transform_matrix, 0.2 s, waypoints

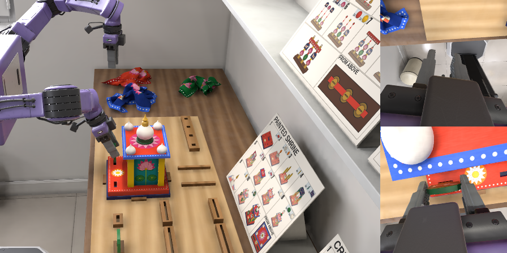R 450 -11 98, 43 3 -90, 8 -100 0, 55. L 428 287 299, 0 0 -100, -17 -99 0, 29. Base. Camera 564 -1438 1012, 9 86 -50, 100 -7 6
right matrix: 0.901 0.077 0.426 0.450 0.072 -0.997 0.029 -0.011 0.427 0.005 -0.904 0.098; gripper: 0.055
left matrix: 0.985 -0.172 0.003 0.428 -0.172 -0.985 -0.002 0.287 0.003 0.001 -1.000 0.299; gripper: 0.029
base: 0.000 0.000 0.000

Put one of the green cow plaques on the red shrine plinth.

right matrix: 0.899 0.086 0.429 0.450 0.076 -0.996 0.039 -0.012 0.431 -0.003 -0.902 0.092; gripper: 0.045
